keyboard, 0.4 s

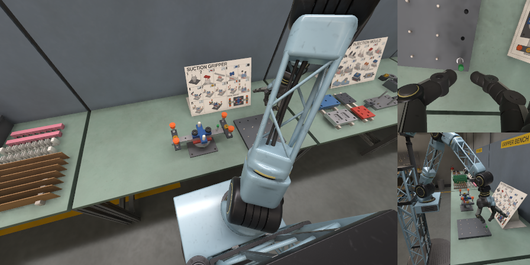R 417 637 660, -4 100 8, -34 -9 93, 22, tips 0 -24 175, 30 124 157, 0 21 178, -30 125 157. Base. Head -17 54. Camera 755, 0 81 59, 100 0 0

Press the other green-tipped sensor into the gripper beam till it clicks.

> d3 f17 w2
